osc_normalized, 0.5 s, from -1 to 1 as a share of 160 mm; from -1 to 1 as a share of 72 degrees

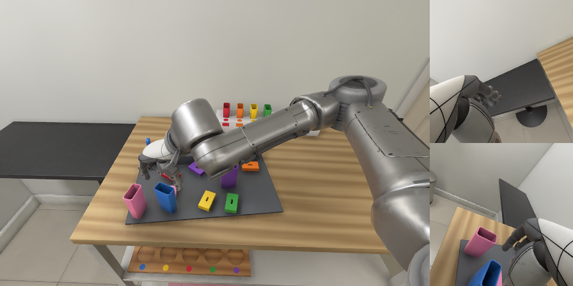R 510 -4 931, 0 0 -100, 69 72 0, 56, tips 11 2 134, 16 100 135, 7 47 80, -11 43 71. L 561 354 1127, 0 0 -100, -100 0 0, 104, tips 9 10 133, 25 -112 135, 7 -113 135, -11 -113 131. Base. Head -18 39. Camera 136 -25 1348, 73 -24 -63, -31 -95 0

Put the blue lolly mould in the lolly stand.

[-0.005, -0.007, -0.132, 0.002, 0.007, 0.007, 0.06, 0.011, 0.038, 0.000, 0.001, -0.041, 0.000, 0.000, 0.000, 0.000, 0.000, 0.000, 0.000, 0.000, 0.000, 0.000, 0.000, 0.000, 0.000, -1.00, 0.000, 0.000, 0.000, 0.000, 0.000, 0.000, 0.000, 0.000, 0.000, 0.000, 0.000, 0.000, 0.000, 0.000, 0.000, 0.000, 0.000]
